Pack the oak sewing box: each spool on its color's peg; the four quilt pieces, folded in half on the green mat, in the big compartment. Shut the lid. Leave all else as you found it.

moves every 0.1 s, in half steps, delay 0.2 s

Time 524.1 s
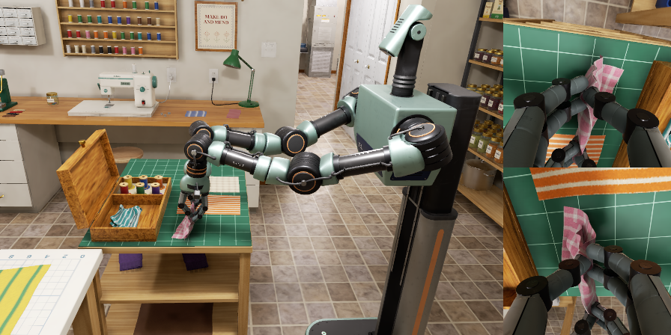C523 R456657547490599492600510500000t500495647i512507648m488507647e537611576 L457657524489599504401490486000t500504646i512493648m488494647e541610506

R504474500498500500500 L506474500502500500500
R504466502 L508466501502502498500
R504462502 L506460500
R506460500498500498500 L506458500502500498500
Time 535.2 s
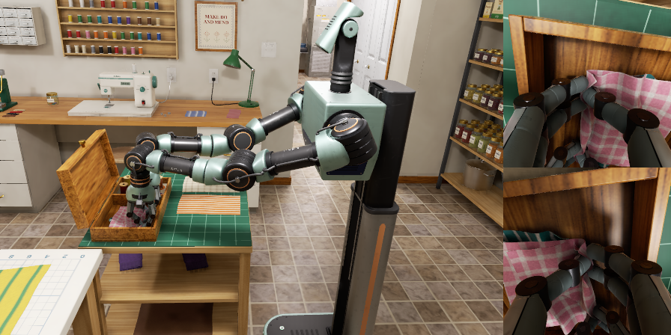C523 R413670555495600492600505499000t500495646i512508647m488507647e492613584 L414671531495600505401496487000t500505645i512493647m488494647e496612512

Rt500494500i500505500m500505500 Lt500506501i500495501m500495501
Rt500498500 Li500496501
hold
R504496502 Lt500499500
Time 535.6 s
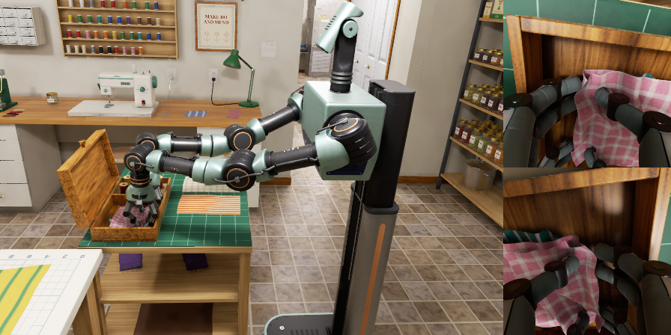C523 R413670555495600492600505499016t500483645i512515646m488516646e492613584 L414670531495600505401496487016t500517645i512486646m488484647e496612512

L504496500i500498501
Rt500503499i500499500m500498499
R502496500t500506498i500496499m500495499 L502496500
Rt500506498i500495499 Li500500499
Rm500496499
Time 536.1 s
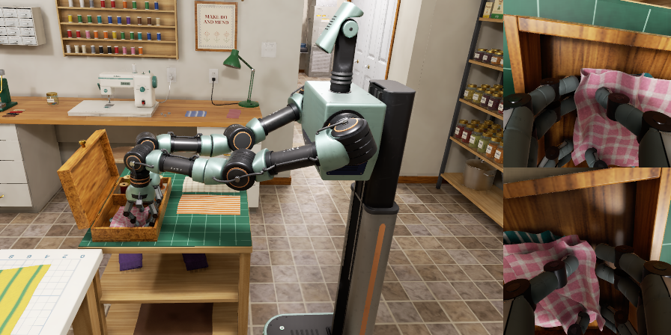C523 R413670555495600492600505499016t500483645i512516646m488516646e492613584 L414670531495600505401496487017t500517646i512483647m488484647e496611512

R504494500t500496502i500503501m500503501 L504496498i500501500
R504492500 L504492498
R504486500 L504484500500500502500
R504480502 L506478500
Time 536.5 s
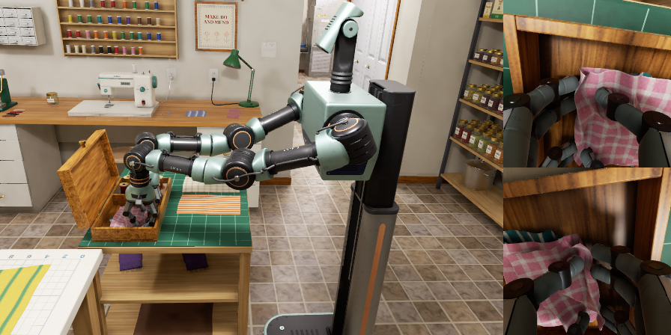C523 R412670555495600492600505499007t500488644i512512645m488512645e491612584 L414670531495600505401496487016t500517646i512483646m488484647e495611512

R504472502498500502500 L506474500502500502500
R502470500 L502470500
R502470500498500502500 L500470498502502502500
R500468500498500502500 L498468498502502502500
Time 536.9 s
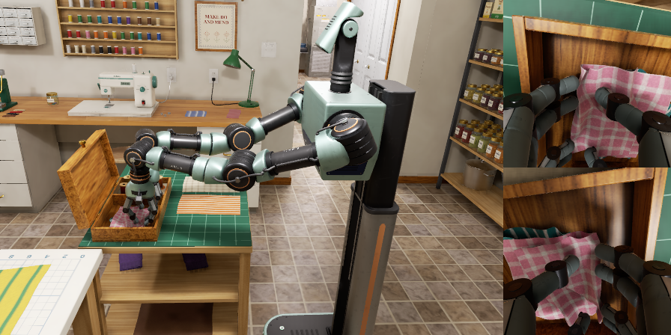C523 R412666555495600492600505499015t500483645i512516646m488515647e492613584 L414667531494600505401495486016t500517646i512484647m488484647e496612512

R498470502498500504500 L498470498502500504500
R494470502498500506500 L496470500502500506500
R492472500498500506500 L494472500504500506500
R492470500496500506500 L492470500504500506500
